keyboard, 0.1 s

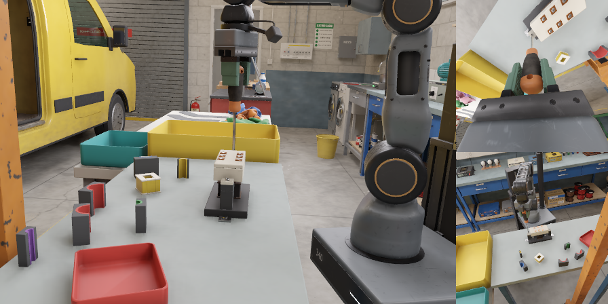R 18 43 899, 1 100 0, -54 1 -84, 31. Base. Camera 298, 1 22 97, 100 -4 0

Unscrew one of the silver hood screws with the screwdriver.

> r1 w1 e9 x31
